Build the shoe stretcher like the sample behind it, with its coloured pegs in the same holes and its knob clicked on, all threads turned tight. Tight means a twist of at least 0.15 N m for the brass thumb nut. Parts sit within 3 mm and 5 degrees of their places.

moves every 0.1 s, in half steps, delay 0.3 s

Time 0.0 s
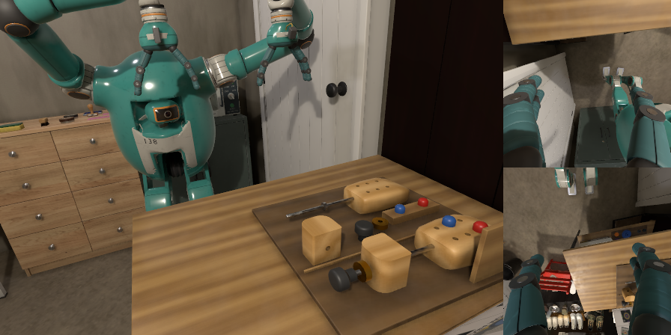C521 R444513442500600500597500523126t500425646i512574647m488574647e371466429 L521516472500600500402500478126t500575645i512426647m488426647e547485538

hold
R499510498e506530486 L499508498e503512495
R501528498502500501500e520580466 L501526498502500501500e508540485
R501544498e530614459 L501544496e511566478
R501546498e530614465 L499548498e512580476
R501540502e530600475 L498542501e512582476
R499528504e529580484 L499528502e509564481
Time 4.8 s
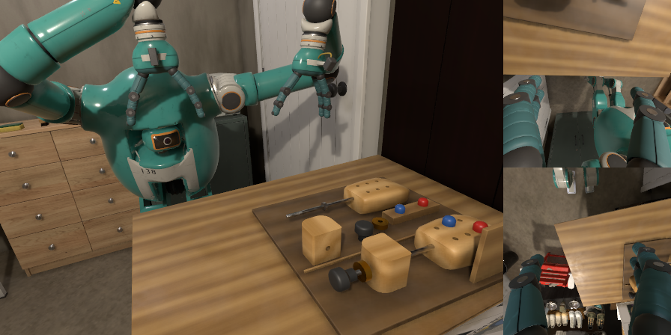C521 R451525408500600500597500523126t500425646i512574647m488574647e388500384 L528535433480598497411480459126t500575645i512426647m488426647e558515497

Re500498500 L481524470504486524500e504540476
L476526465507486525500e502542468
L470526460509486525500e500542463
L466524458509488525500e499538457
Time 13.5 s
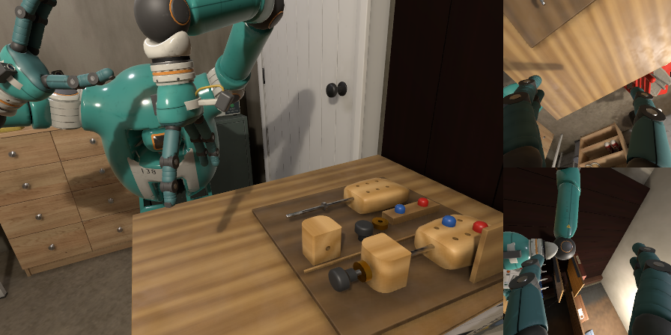C521 R432486376587452505453417530126t500425646i512574647m488574647e310512398 L472543360500600500476500403126t500575645i512426647m488426647e507475425

R501524548430488494500
R506534544431486496500
R511542539429484499500
R513550532430482501500
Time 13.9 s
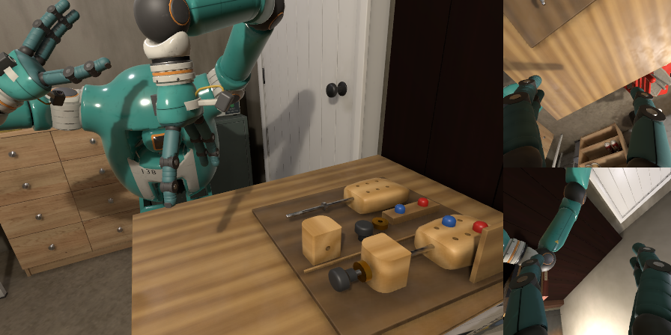C521 R430487385583454531446441560126t500425646i512574647m488574647e312514396 L472543360500600500476500403126t500575645i512426647m488426647e508475425

R515556525430482503500
R514562515433482506500
R512568505436482509500e541492476 Le500500500
R511570493439482511500e542494478
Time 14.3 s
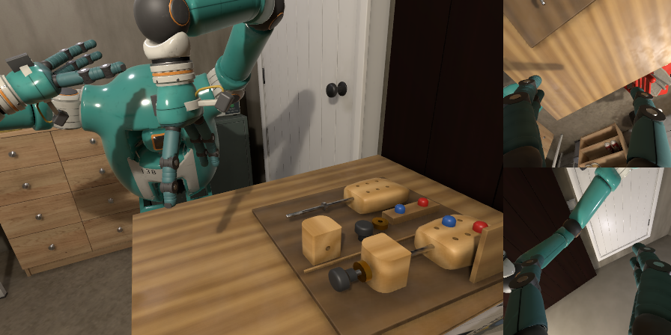C521 R432498395576481562435484575126t500425646i512574647m488574647e321513390 L472543360500600500476500403126t500575645i512426647m488426647e508475425

R508568483440482514500
R506566476442482516500
R503564466445484517500
R499560459448486521500e538482487
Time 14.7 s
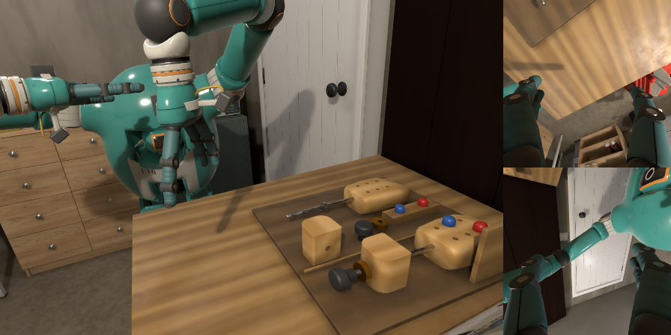C521 R434512396568513572427511567126t500425646i512574647m488574647e327512387 L472543360500600500476500403126t500575645i512426647m488426647e508475425

R496552454450488522500e537484490 Le494494500
R494546448454488523500e537486490
R491538444456490522500
R490534442459492524500
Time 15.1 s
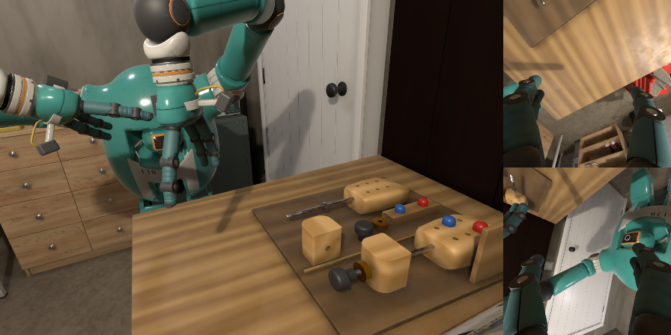C521 R434528387553554565416526547126t500425646i512574647m488574647e338507383 L472543360500600501476501403126t500575645i512426647m488426647e507475425

R489524443461492523500e534482495
R487518444465494522500e530486496
R485512446467496522500e525482499
R484506448468496521500e525482499
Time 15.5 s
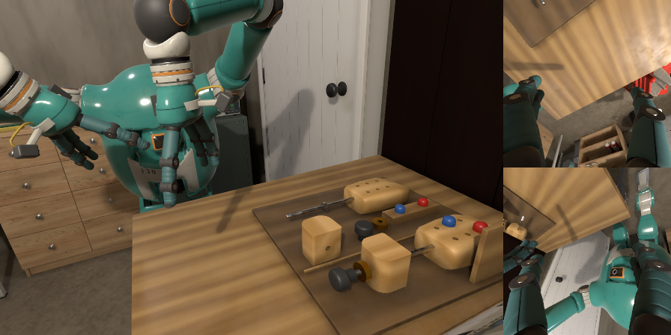C521 R432537375537580547408524532126t500425646i512574647m488574647e346503382 L472543360500600500476500403126t500575645i512426647m488426647e507474425

R485502452472498520500e523484500
R486498456476498519500e525486499
R486496458478500518500e523488500
R486494462480500516500e517488502
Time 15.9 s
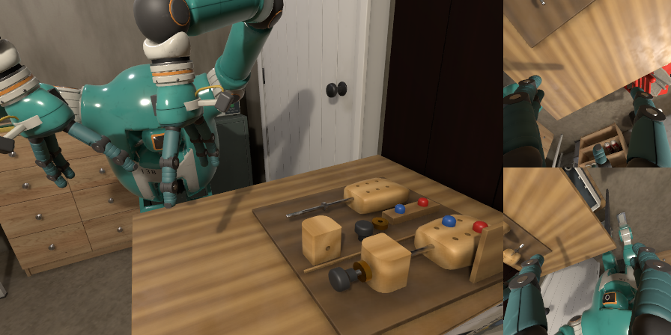C521 R429540364524593529405517525126t500425646i512574647m488574647e350500381 L472543360500600500476500403126t500575645i512426647m488426647e507474425

R487490468481500515500e517488502
R488492472485500514500e513492503
R492490477486500510500e511492501
R493494481490500509500e507496502
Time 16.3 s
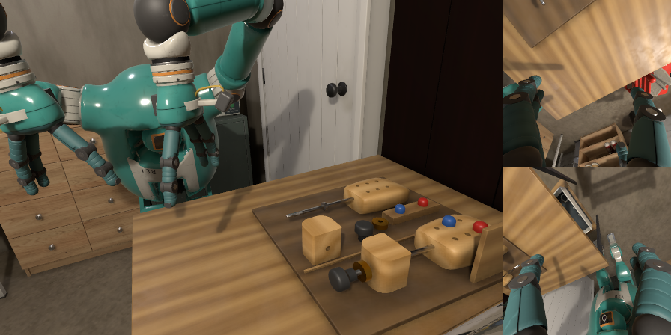C521 R425539353510599511403507522126t500425646i512574647m488574647e355497382 L472543360500600501476500403126t500575645i512426647m488426647e507474425

R494494485491502507500e508496500
R495494489493502506500
hold
hold
